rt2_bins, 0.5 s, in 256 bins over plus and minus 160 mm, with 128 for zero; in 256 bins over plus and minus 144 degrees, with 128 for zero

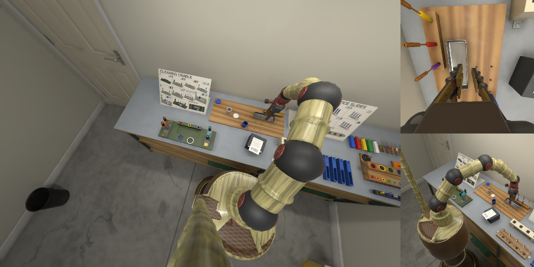R 711 -132 90, 0 0 -100, -100 -4 0, 23. Base. Camera 38 208 1016, 37 12 -92, 31 -95 0

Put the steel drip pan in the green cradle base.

0 129 128 118 128 128 128 210 128 128 128
